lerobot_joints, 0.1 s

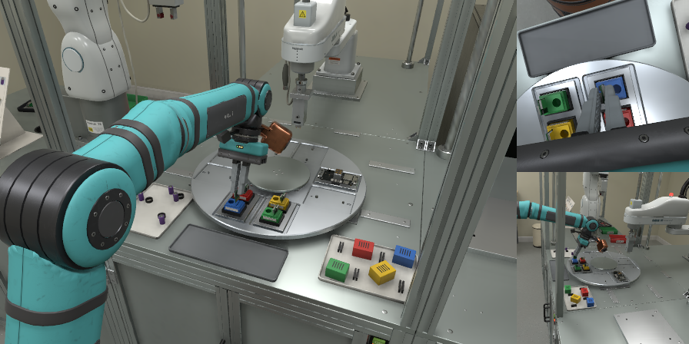R joints 21 20 82 0 101 2, 724 -254 104, -37 15 -92, 38 92 0, 8. Base. Camera -47 -308 647, 84 0 -54, 0 -100 0
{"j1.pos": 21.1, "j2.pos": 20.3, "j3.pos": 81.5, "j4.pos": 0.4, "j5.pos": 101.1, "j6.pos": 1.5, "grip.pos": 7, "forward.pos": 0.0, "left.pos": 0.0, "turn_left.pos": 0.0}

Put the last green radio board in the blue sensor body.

{"j1.pos": 21.2, "j2.pos": 21.7, "j3.pos": 80.8, "j4.pos": 0.6, "j5.pos": 104.3, "j6.pos": 1.4, "grip.pos": 0, "forward.pos": 0.0, "left.pos": 0.0, "turn_left.pos": 0.0}
